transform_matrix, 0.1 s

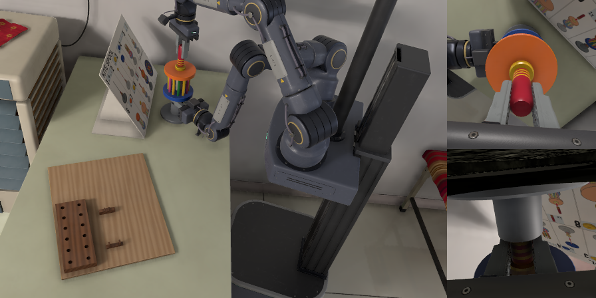R 545 -65 75, 86 -51 0, 51 86 0, 22. L 538 -63 274, 0 0 -100, 79 -62 0, 22. Base. Camera 154 1208 1100, 10 -72 -69, -95 -27 14
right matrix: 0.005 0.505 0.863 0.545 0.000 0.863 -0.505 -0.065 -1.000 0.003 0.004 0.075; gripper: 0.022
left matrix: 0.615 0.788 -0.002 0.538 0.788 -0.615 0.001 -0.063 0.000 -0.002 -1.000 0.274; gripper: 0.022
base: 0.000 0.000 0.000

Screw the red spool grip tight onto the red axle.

right matrix: 0.003 0.508 0.862 0.544 -0.001 0.862 -0.508 -0.067 -1.000 0.001 0.003 0.074; gripper: 0.000
left matrix: 0.920 0.392 0.004 0.539 0.392 -0.920 -0.005 -0.063 0.002 0.006 -1.000 0.274; gripper: 0.000
